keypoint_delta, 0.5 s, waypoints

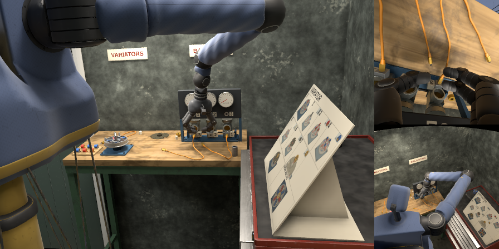R 22 508 1496, -10 98 19, -99 -8 -12, 23, tips 0 -24 158, 15 22 160, -15 23 160. Base. Camera 579, -2 30 95, 100 7 0

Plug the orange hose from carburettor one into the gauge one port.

R518508485499499505512505488t500500500i500500500m500500500 B500500500
